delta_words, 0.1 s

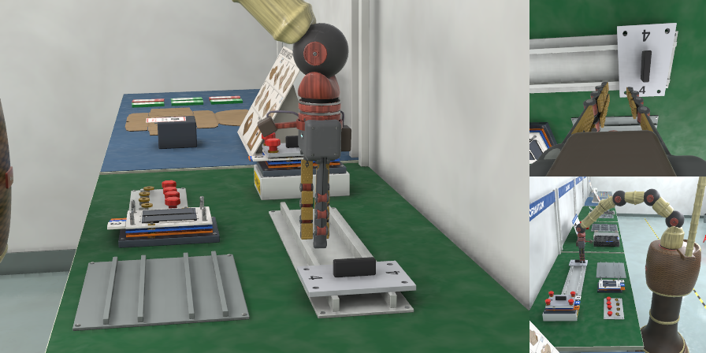R 73 388 1319, -3 100 1, 11 2 -99, 36. Base. Camera 1277, -1 22 97, 100 2 0

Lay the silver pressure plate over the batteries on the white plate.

R right 36 down 1 near 36 tipright 1 B500500500
